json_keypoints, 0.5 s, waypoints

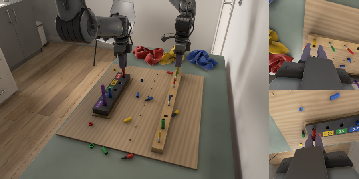R 62 101 913, 1 0 -100, 0 -100 0, 12. L 325 227 899, 0 1 -100, 0 -100 -1, 27. Base. Camera 397 -755 1426, -25 77 -59, 95 30 -1
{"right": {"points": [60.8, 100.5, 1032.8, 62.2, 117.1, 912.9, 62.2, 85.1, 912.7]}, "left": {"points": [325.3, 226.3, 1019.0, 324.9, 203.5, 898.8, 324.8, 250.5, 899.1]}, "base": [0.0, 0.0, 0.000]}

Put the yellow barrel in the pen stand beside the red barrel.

{"right": {"points": [59.7, 100.9, 1007.1, 60.9, 124.7, 887.2, 60.9, 77.7, 887.1]}, "left": {"points": [324.8, 227.8, 996.5, 324.3, 217.5, 876.5, 324.2, 237.6, 876.5]}}
